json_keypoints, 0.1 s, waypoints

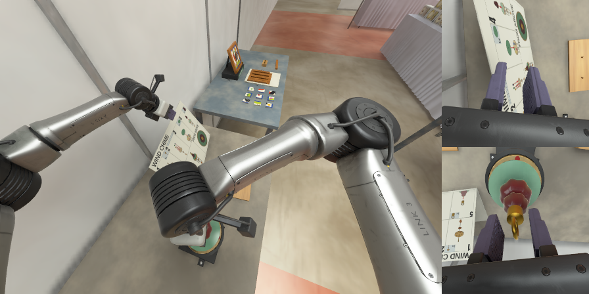R 305 38 377, 0 0 -100, -99 14 0, 35. L 725 160 353, 46 -30 -84, -54 -84 0, 25. Base. Camera 234 -7 749, 60 -6 -79, -9 -100 0
{"right": {"points": [305.4, 38.3, 497.1, 332.0, 34.5, 377.0, 277.9, 42.3, 377.2]}, "left": {"points": [670.5, 195.9, 453.4, 713.4, 141.7, 352.9, 737.5, 179.1, 352.9]}, "base": [0.0, 0.0, 0.000]}

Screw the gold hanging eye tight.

{"right": {"points": [305.3, 38.5, 497.0, 314.8, 37.1, 376.9, 295.0, 40.1, 377.0]}, "left": {"points": [670.6, 196.4, 453.3, 712.9, 141.5, 352.7, 737.9, 179.4, 352.8]}, "base": [-0.2, 0.2, 0.000]}
